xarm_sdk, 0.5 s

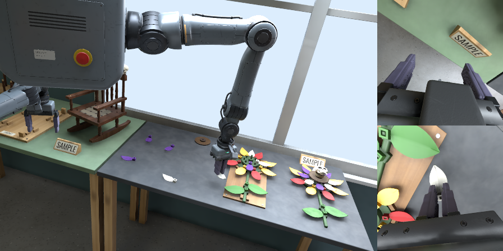R 34 -563 62, 0 0 -100, -29 96 0, 13. L 250 170 123, 0 0 -100, 0 -100 0, 94. Base. Camera -874 -181 739, 87 -21 -45, -17 -98 13
right.set_servo_cartesian([33.7, -563.0, 62.3, -179.8, 0.1, -163.0])
right.set_gripper_position(117)
left.set_servo_cartesian([249.7, 169.6, 123.0, 180.0, 0.0, 0.0])
left.set_gripper_position(850)
base.move(0.0, 0.0, 0.0)

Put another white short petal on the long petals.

right.set_servo_cartesian([70.3, -672.8, 79.5, -179.8, 0.1, -162.2])
right.set_gripper_position(77)
left.set_servo_cartesian([249.9, 169.5, 123.1, 180.0, 0.0, 0.0])
base.move(-0.2, 0.1, 0.0)
